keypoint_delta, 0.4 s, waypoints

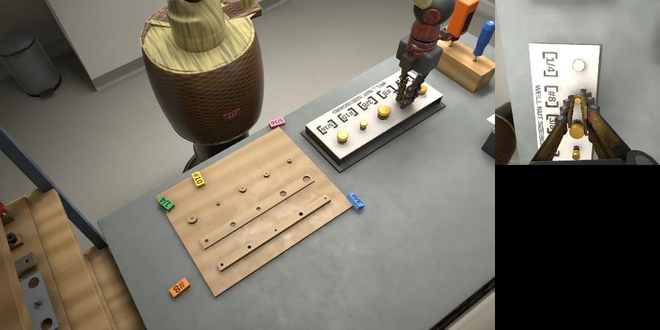R 352 819 779, -1 100 0, 60 1 -80, 13. Base. Camera 891, -8 81 58, 100 9 0

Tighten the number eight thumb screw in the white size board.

R500499500527500521476499479 B500500500
